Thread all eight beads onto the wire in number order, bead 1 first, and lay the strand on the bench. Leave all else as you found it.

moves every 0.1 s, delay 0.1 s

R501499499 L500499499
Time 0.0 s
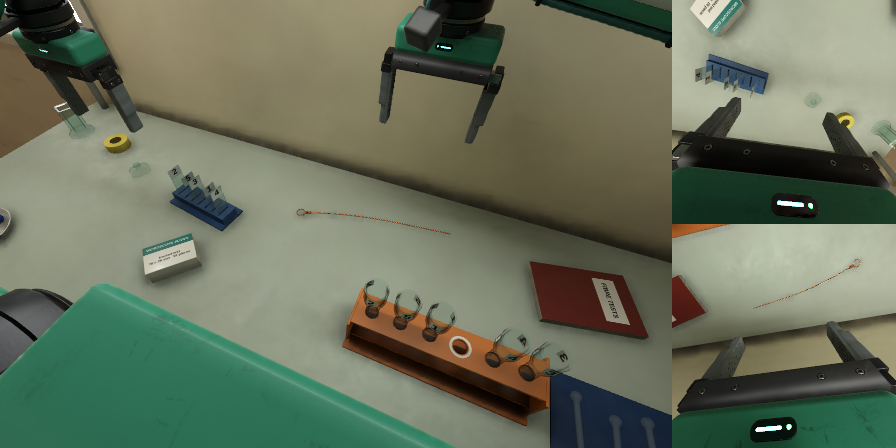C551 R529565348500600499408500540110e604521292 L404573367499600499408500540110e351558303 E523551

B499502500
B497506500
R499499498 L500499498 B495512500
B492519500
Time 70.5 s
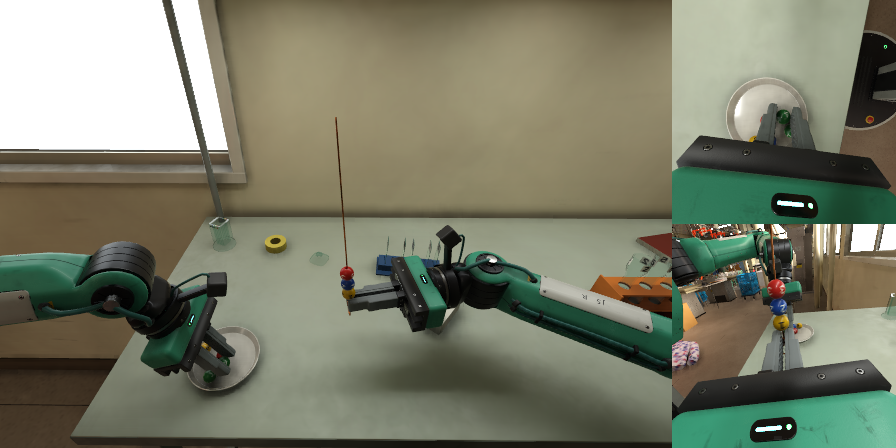C535 R502591333401504484484497599004e634591291 L455615324541591506496509400019e348550284 E501535

L502474502493493501500
L505474504490491501500e507486510
L506475504489490501500e511485513
L508473504488489501500e510486513
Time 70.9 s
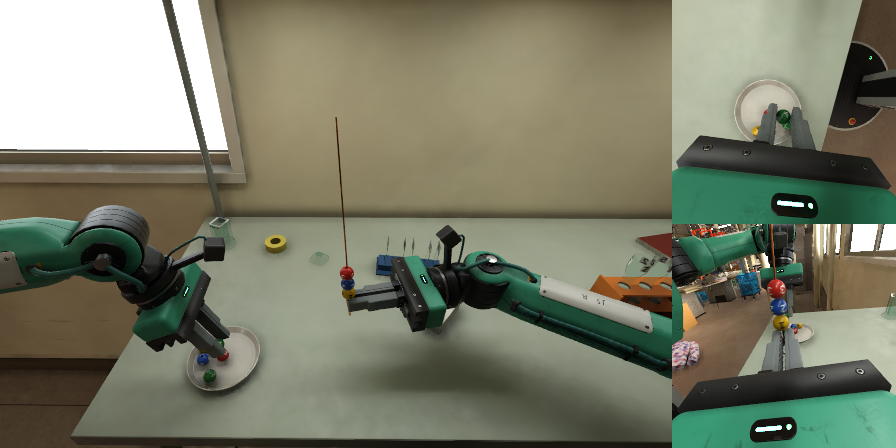C535 R502592333401504484484497599004e634591291 L456602326540592500507496400019e351544286 E501535

L509472504487488500500e512485513
L509472504486487500500
L509473505486487501500
L509472505487487501500
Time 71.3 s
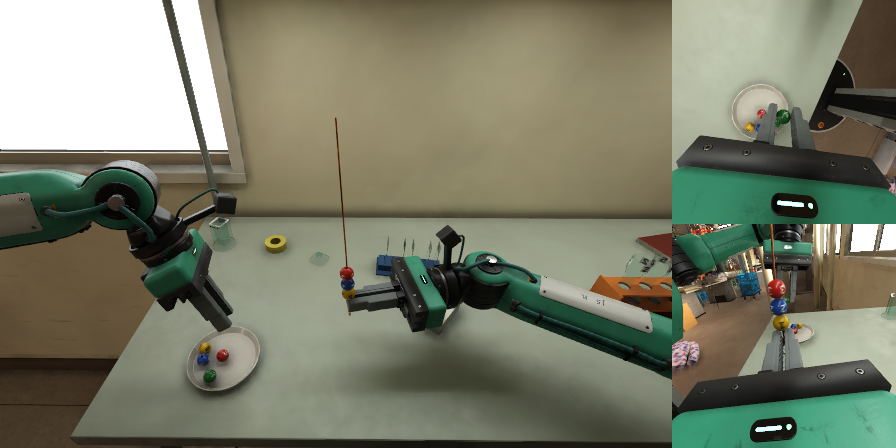C535 R502592332401504484484497599004e634591291 L459592328540591490523479405019e354539290 E501535

L509472505487488501500
L509472504487488501500
L509472505487488501500
L509471505487487501500
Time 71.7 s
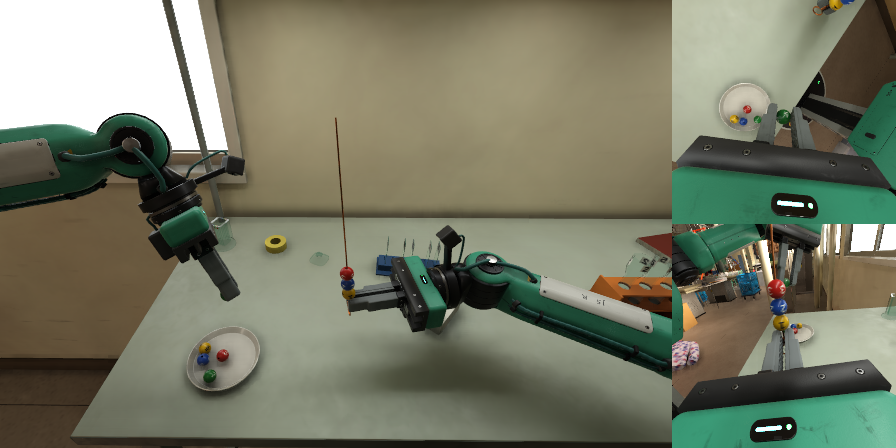C535 R502592332401504484484497599004e634591291 L463580330541589479541461417019e359534295 E501535

L509471505487487500500e512487508
L510472505487488500500
L509472505486488501500
L509472505486487501500
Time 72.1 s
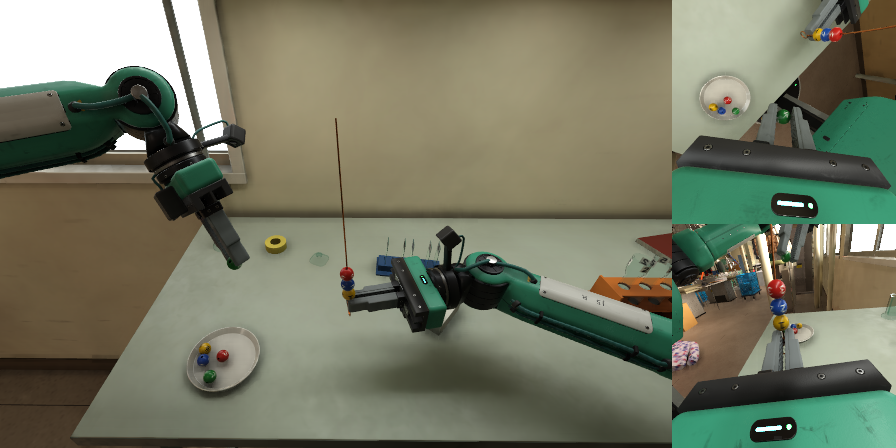C535 R502592332401504484484497599004e634591291 L467568333546584469556446436019e364528298 E501535

L510471505487487501500
L510471505487488501500
L510471505487488500500e512489505
L510471505487487500500
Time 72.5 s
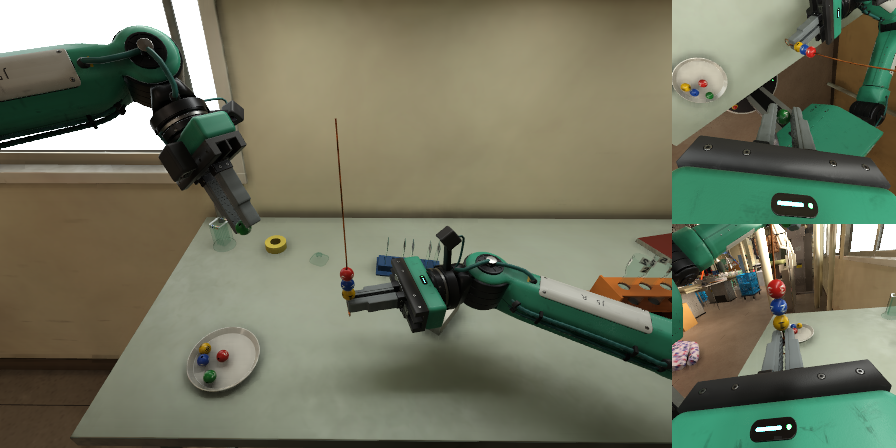C535 R502592332401504484484497599004e634591291 L471556335551577461567437461019e369524301 E501535

L509471506487487501500
L509471506487488501500
L510471506487488501500
L510472505487487500500
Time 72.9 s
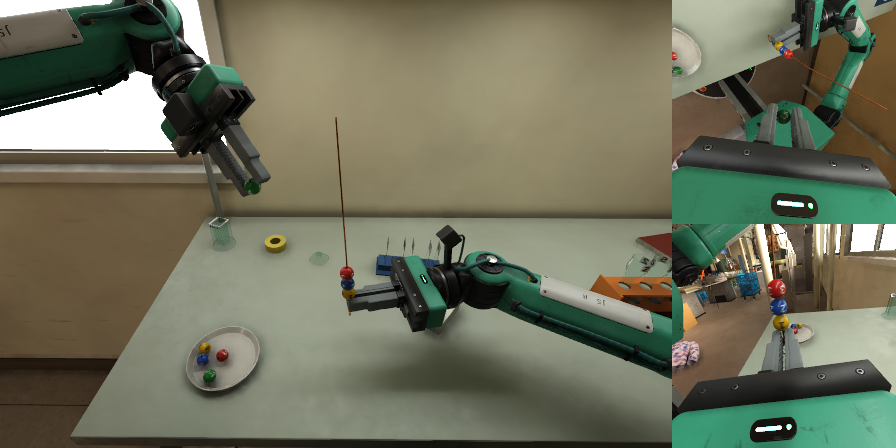C535 R502591332401504484484497599004e634590291 L475543338558569457572432488019e373519302 E501535

L510472505486487500500
L511472505486488500500e511489503
L513474505487488501500
L515477505487487501500
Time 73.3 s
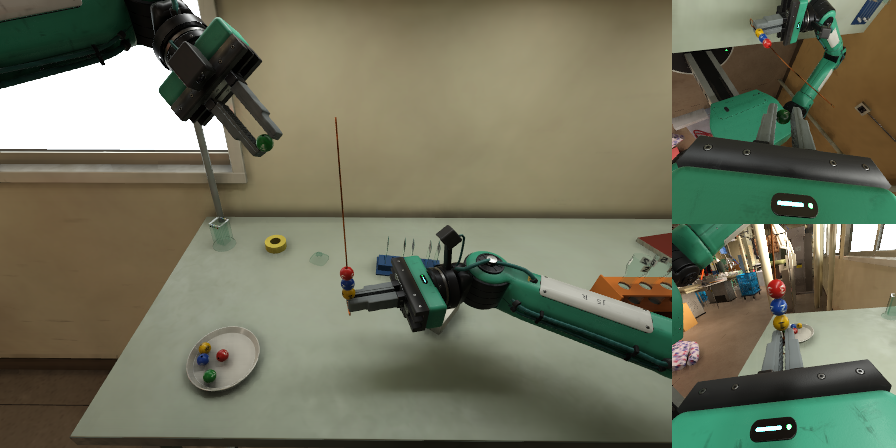C535 R502592332401504484484497599004e634591291 L481529341567559455572434520019e378514302 E501535

L517481503487487501500
L519485502487487500500
L522489500487488500500
L523494498488489501500
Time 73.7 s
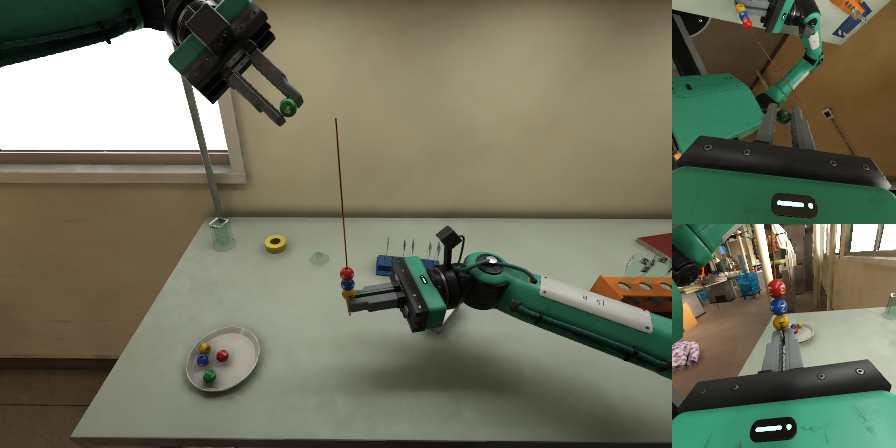C535 R502592332401504484484497599004e634591291 L487522343574552457568440543019e380511303 E501535

L521497497490491501500
L515498498494493500500
L509499498496496500500
L504500498
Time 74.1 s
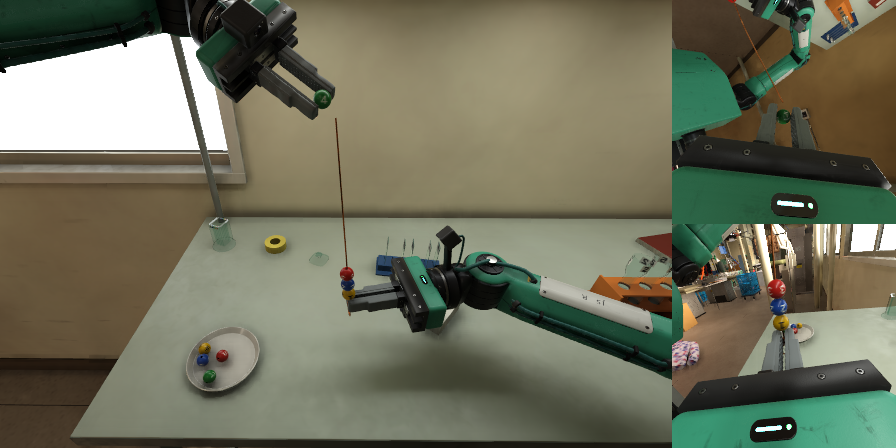C535 R502592332401504484484497599004e634591291 L497521343579546460561449561019e383510304 E501535

hold
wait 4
L499499498
hold
hold
